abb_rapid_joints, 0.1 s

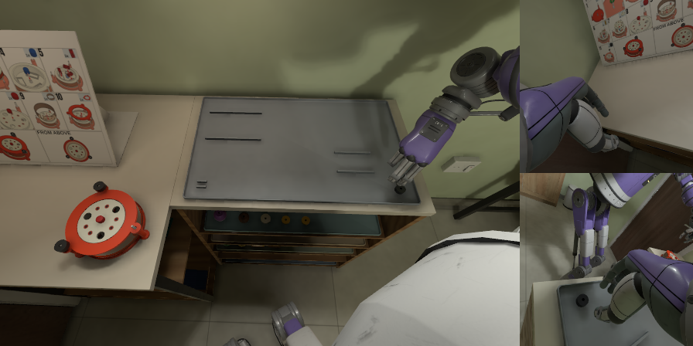R joints 97 98 -112 93 129 -75 -130, 215 -449 63, -1 6 -100, -29 96 6, 32, tips 15 24 125, 24 70 126, 6 70 125, -10 40 66. L joints 94 92 -92 111 57 -41 45, 440 445 133, 0 0 -100, -98 -18 0, 22, tips 15 -21 124, 15 -72 125, 6 -43 74, -10 -40 66. Torso joints 463. Base. Head -29 60. Camera 130 -33 534, 44 -25 -86, -49 -87 0
T_ROB_R: MoveAbsJ [96.7,97.9,-111.6,93.1,129.1,-74.6,-130.1], vmax, fine, tool0;
T_ROB_R: g_MoveTo 31.5;
T_ROB_R: Set_thumb [14.9,23.7,124.6];
T_ROB_R: Set_index [24.0,70.3,125.8];
T_ROB_R: Set_middle [5.9,70.1,125.2];
T_ROB_R: Set_ring [-9.8,40.4,66.2];
T_ROB_L: MoveAbsJ [94.1,92.3,-91.7,110.9,56.7,-41.4,45.4], vmax, fine, tool0;
T_ROB_L: g_MoveTo 21.5;
T_ROB_L: Set_thumb [14.7,-21.0,124.4];
T_ROB_L: Set_index [15.5,-72.2,125.0];
T_ROB_L: Set_middle [5.9,-42.9,74.1];
T_ROB_L: Set_ring [-10.1,-40.1,65.8];
Set_torso [463.0];
Set_base [0.0,0.0,0.0];
Set_head [-29.2,59.6];

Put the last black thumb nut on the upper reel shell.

T_ROB_R: MoveAbsJ [96.6,97.9,-111.7,93.1,128.8,-74.4,-130.0], vmax, fine, tool0;
T_ROB_R: g_MoveTo 31.2;
T_ROB_R: Set_thumb [15.0,23.2,124.7];
T_ROB_R: Set_ring [-9.8,39.7,65.7];
T_ROB_L: g_MoveTo 21.4;
T_ROB_L: Set_thumb [14.6,-21.1,124.4];
T_ROB_L: Set_index [15.4,-71.5,125.0];
T_ROB_L: Set_middle [5.9,-43.1,74.4];
T_ROB_L: Set_ring [-10.1,-40.2,65.7];
Set_base [0.0,0.1,0.0];
Set_head [-29.3,59.6];
